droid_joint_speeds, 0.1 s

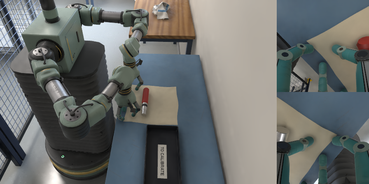R joints 83 56 -85 126 -131 112 33, 396 -251 815, 1 0 -100, -100 -2 -1, 44, tips 0 -30 146, 26 15 146, -26 15 146. L joints 90 4 -93 104 -125 106 68, 390 -70 815, 0 0 -100, 100 2 0, 43, tips 0 29 146, 26 -15 147, -25 -15 147. Torso joints 246. Base. Camera 557 -966 1661, -10 71 -69, 99 12 -2

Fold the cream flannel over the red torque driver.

[0.02, -0.01, 0.00, -0.04, 0.01, 0.01, -0.04, 0.75, 0.000, 0.000, 0.000, 0.000, 0.000, 0.000, 0.000, 0.000, 0.000, 0.00, 0.00, -0.01, -0.05, 0.01, -0.01, -0.04, 0.77, 0.000, 0.000, 0.000, 0.000, 0.000, 0.000, 0.000, 0.000, 0.000, 0.000, 0.000, 0.000, 0.00]
